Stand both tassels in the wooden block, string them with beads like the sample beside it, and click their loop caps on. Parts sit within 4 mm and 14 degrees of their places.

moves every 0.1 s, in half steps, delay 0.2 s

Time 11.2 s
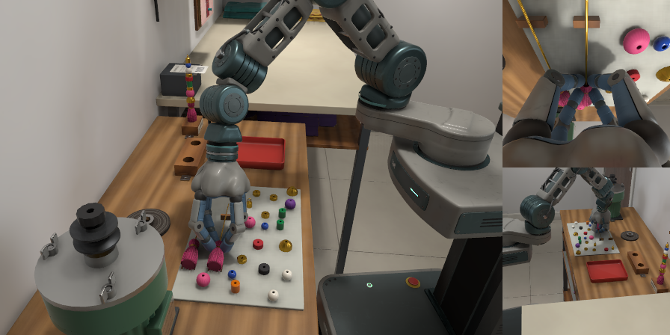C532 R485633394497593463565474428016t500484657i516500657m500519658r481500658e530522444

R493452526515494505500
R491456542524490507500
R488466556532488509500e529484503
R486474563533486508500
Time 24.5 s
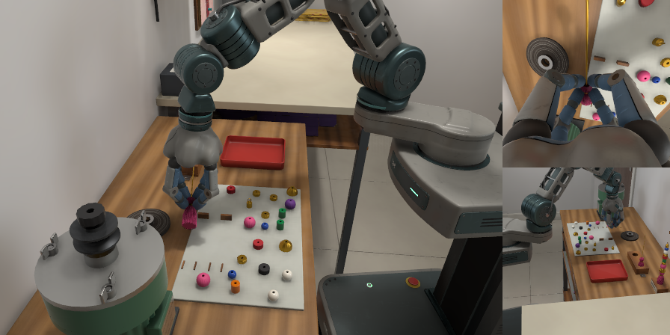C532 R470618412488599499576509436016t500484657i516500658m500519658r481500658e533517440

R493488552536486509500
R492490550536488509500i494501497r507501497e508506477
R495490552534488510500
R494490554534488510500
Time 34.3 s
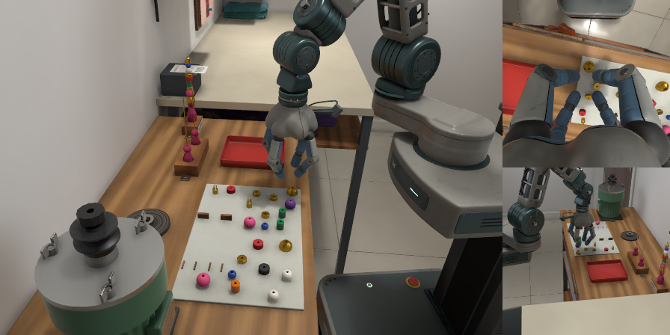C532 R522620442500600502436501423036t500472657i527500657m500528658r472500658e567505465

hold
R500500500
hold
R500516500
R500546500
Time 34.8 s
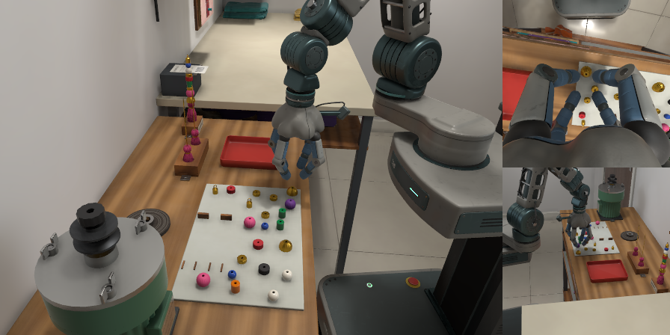C532 R524620442500600500434500425036t500472657i527500657m500528658r472500658e570504466

R500560500
R500554500
R500536500
R500524500
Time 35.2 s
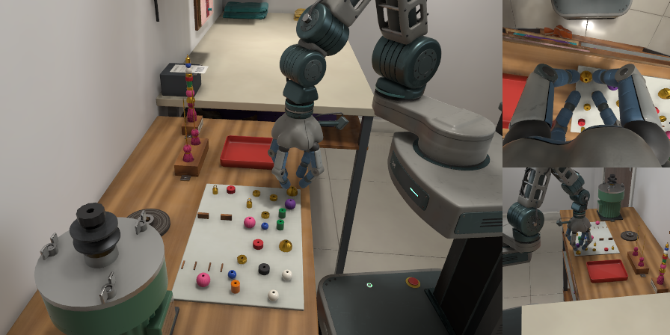C532 R524628442500600500435500424036t500472657i527500657m500528658r472500658e564506463

R500514500
hold
hold
Rt500504500i496500500m500495500r506500500
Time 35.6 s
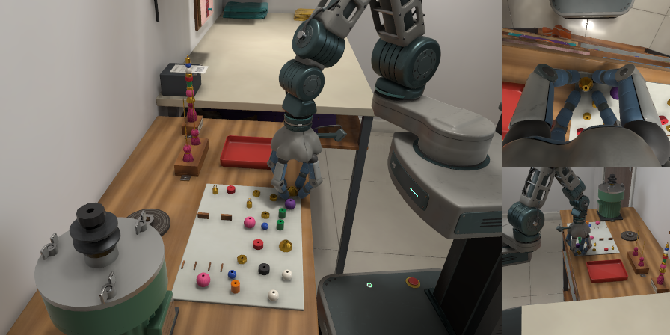C532 R524634442500600500435500424036t500472657i527500657m500528658r473500658e560509461

hold
Rt500505500i496500500m500494500
Rt500505500i496500500m500494500r507500499
Rt500505500i496500500m500494500r507500499
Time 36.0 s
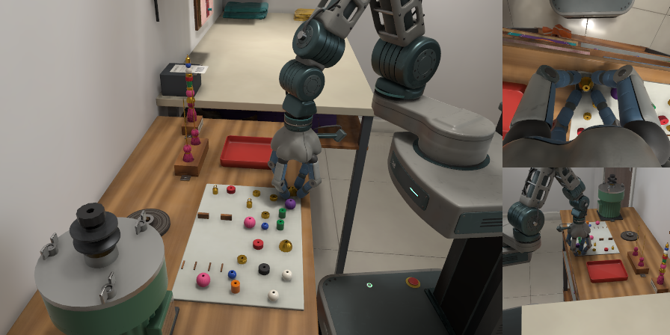C532 R524634442500600500434500424029t500476657i524500657m500524658r476500658e560509461

R500502500t500505500i496500500m500494499
Rt500505500i496500500m500494499r505500500
Rt500501500i499500500m500498499r501500500
Rt500502498i496500498m500495497r504500498
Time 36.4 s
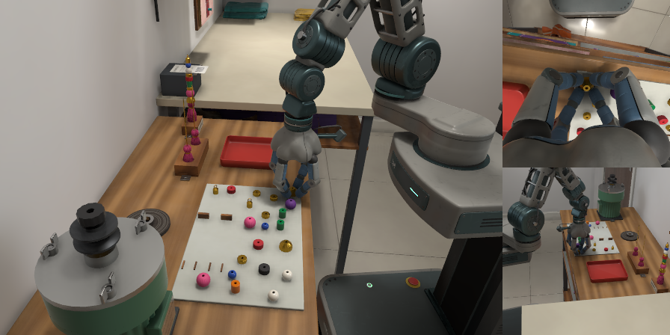C532 R524634442500600500435500424019t500481658i520500658m500520658r482500658e560509461

hold
Ri497500498
Rm500495498
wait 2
R500498500
R500488500
R497472503
R485452512
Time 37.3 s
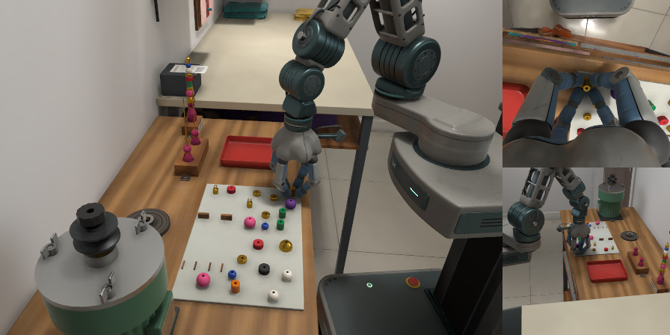C532 R524634442500600500435500424019t500481657i520500657m500519657r482500657e560509461

R470438523500502500500
R454430536500504500500
R441428547500506500500
R433432554500506500500
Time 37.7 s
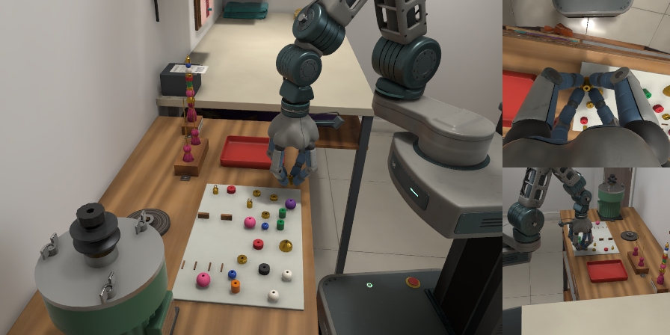C532 R521625444500600500434500425019t500481657i520500657m500519657r482500657e565506465

R428434557500506500500
R426438557502506499500
R426440557502506499500
R424442558500506500500
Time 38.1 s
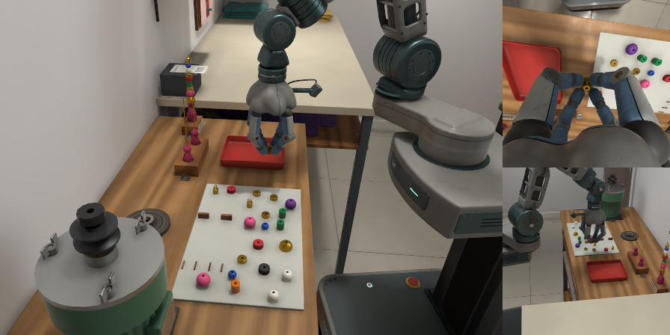C532 R508610455500600499431499428019t500481657i520500657m500519657r482500657e566505470

R424444558500506500500
R422446559501506502500
R422450559501506502500e450524515
R421452561500506500500
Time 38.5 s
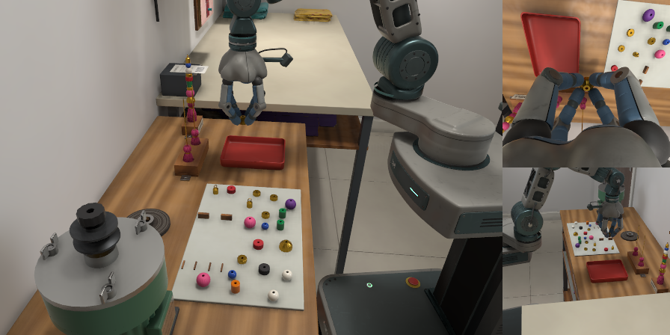C532 R493598467500600499428500431019t500481657i520500657m500519657r482500657e560506473

R420456564500506500500
R419464562503506501500
R424472558503506501500t500502500m500496499r504500498
R437484548
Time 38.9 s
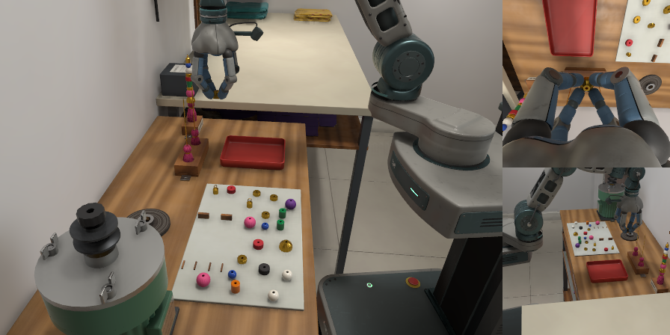C532 R476587480500600499425500434019t500481657i520500657m500519657r482500657e547512476

R452496536
R472502517
hold
hold
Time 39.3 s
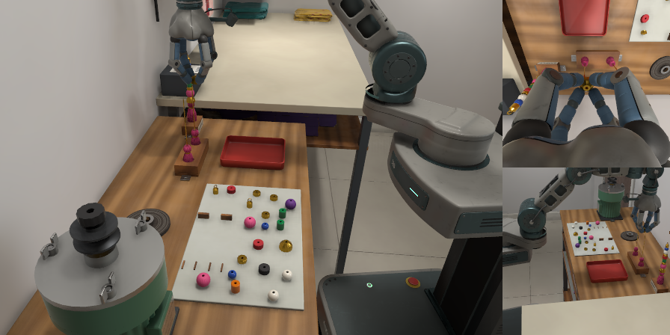C532 R463583490501600500423500436019t500481658i520500657m500519658r482500657e534520478

R500500500
hold
R498502501
R497506499
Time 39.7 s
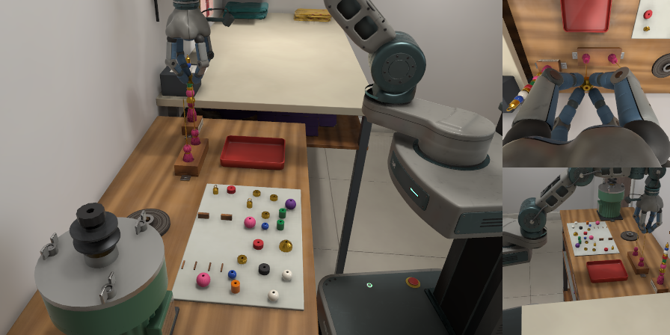C532 R462583491500600500423500436019t500481658i520500657m500519658r482500657e533521478

R497510499
R500512500
R501514502
R500514500
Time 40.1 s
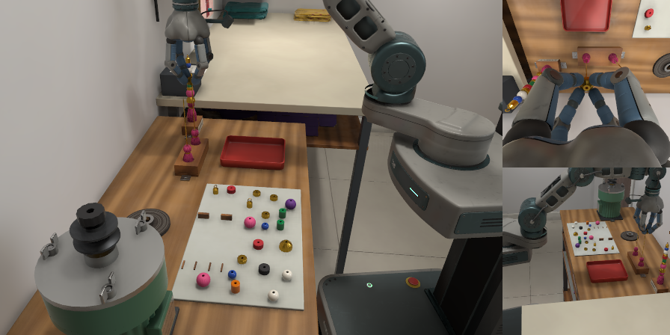C532 R462584491500600500423500436019t500481658i520500657m500519658r482500657e533521478

R500520500
R500528500
R500540500
R499554498
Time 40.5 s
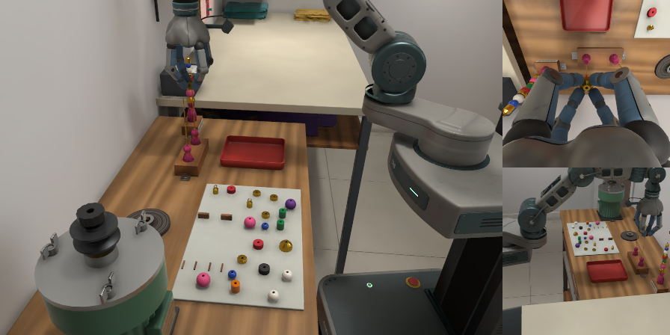C532 R462588491500600500423500436019t500481658i520500657m500519658r482500657e533522478

R500562500
R501566502
R500560500
R501550497e496516506
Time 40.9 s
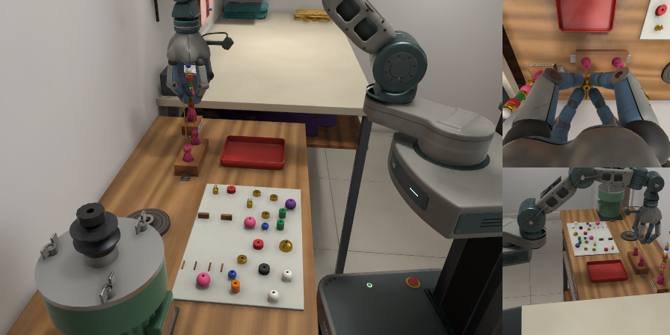C532 R462598491500600500423500436019t500481658i520500657m500519658r482500657e532523479

R500532500
hold
R500502500
hold
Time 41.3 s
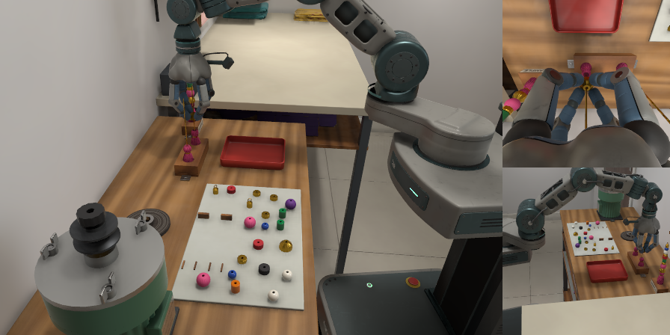C532 R462609491500600500423500436019t500481658i520500657m500519658r482500657e531526480

hold
Rt500502499i498500499m500497499r502500499
Rt500501500i499500500m500499500r501500500
Rt500499500i501500500m500501500r499500500
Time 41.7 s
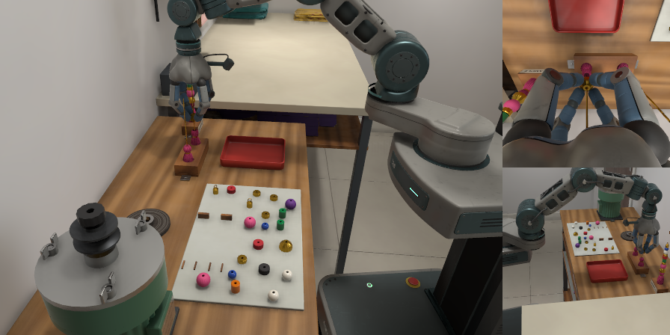C532 R462609491500600500423500436019t500481658i520500657m500519658r482500657e531526480

Rt500496500i503500500m500503500r497500500
Rt500494500i505500500m500505500r495500500
Rt500492500i507500500m500508499r492500500
Rt500495500i505500500m500506499
